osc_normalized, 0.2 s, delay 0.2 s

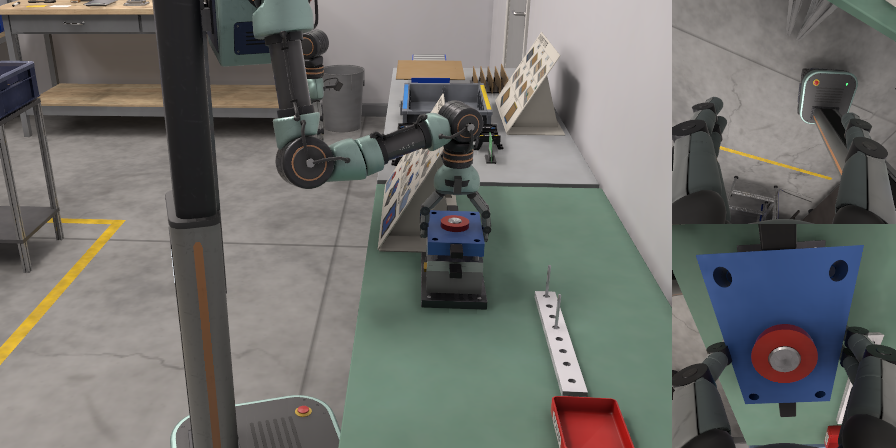R 399 -309 120, 0 0 -100, 94 -33 0, 103, tips 0 -60 146, 12 60 147, -12 60 147. L 255 368 155, 0 0 -100, 0 -100 0, 126, tips 0 75 145, 12 -74 147, -12 -74 147. Base. Camera -177 -1666 783, 21 89 -40, 97 -24 -2

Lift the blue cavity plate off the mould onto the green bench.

[0.005, 0.001, 0.045, 0.000, 0.000, 0.000, -0.41, 0.000, 0.000, 0.000, 0.000, 0.000, 0.000, 0.000, 0.000, 0.000, 0.000, 0.000, 0.000, 0.000, 0.000, 0.000, -1.00, 0.000, 0.000, 0.000, 0.000, 0.000, 0.000, 0.000, 0.000, 0.000, 0.000, 0.000, 0.000]
